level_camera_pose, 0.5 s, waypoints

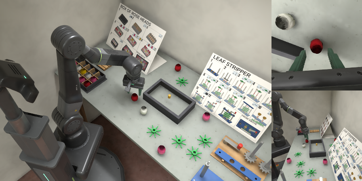R -11 1078 887, 2 100 9, -97 0 25, 54. Base. Camera 1151, 0 77 64, 100 0 0
R497769472502600509403500525054 B500500500

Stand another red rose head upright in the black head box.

R497776472
